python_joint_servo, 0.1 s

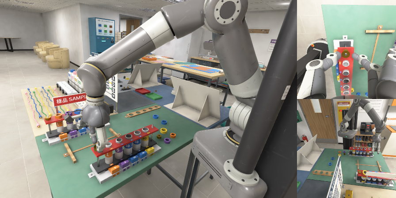R joints -85 30 -18 98 -7 61 30, 251 536 949, 4 1 -100, 95 30 4, 32, tips 0 -29 176, 30 123 159, 0 27 178, -30 121 161. Torso joints 725. Base. Camera -275 549 1347, 86 -35 -37, -35 -94 8
arm.servo_j([-1.492, 0.529, -0.322, 1.702, -0.127, 1.068, 0.526])
arm.gripper.move(0.032)
arm.move_thumb(0.000, -0.029, 0.176)
arm.move_index(0.030, 0.123, 0.159)
arm.move_middle(0.000, 0.027, 0.178)
arm.move_ring(-0.030, 0.121, 0.161)
torso.move(0.725)
base.move(0.000, 0.000, 0.000)

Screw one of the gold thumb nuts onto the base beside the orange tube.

arm.servo_j([-1.400, 0.510, -0.206, 1.715, -0.174, 1.041, 0.120])
arm.move_thumb(0.000, -0.028, 0.176)
arm.move_index(0.030, 0.126, 0.156)
arm.move_ring(-0.030, 0.124, 0.157)
